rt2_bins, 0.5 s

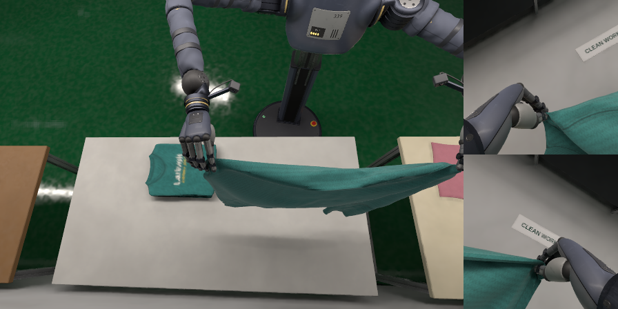R 738 -269 1501, 74 31 -60, 61 8 79, 0, tips 16 45 125, 21 56 127, 3 48 126, -13 47 122, -28 48 109. L 633 313 1500, 76 -11 -64, -64 -6 -76, 0, tips 15 -41 125, 23 -52 126, 7 -50 126, -12 -47 122, -27 -49 109. Base. Camera 909 -145 2107, -32 -12 -94, -19 98 -6

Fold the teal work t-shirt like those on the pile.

0 128 128 129 128 128 128 255 128 128 128 128 128 128 128 128 128 128 128 128 128 128 128 128 128 128 128 128 128 255 128 128 128 128 128 128 128 128 128 128 128 128 128 128 128 128 128 128
